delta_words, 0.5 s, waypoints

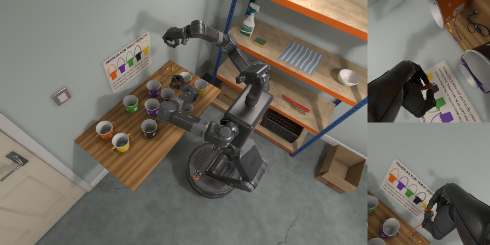R -36 810 1018, -28 95 14, -85 -31 42, 0, tips 18 35 107, 19 54 108, 7 45 63, -10 43 56, -22 42 51. L -25 1120 1016, -95 18 25, -25 0 -97, 4, tips 18 -33 107, 19 -60 107, 6 -43 74, -10 -40 66, -21 -39 59. Base. Camera 2143, 6 85 52, 100 -7 0

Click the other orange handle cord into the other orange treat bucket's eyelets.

R right 0 open 1t500511495i503488491m500500500r500499501l501500501 L right 0 tipaway 0 close 1t500500500i500500500m500500500r500500500l500500500 B500500500
